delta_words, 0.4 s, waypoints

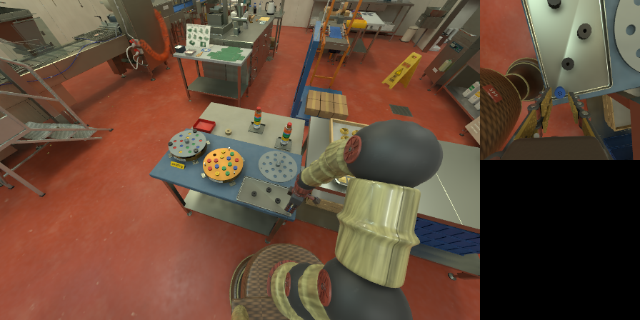R 277 844 341, 0 100 1, 48 -1 88, 36. Camera 1765, 0 79 62, 100 0 0

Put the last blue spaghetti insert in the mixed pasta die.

R left 1 down 24 tipaway 0
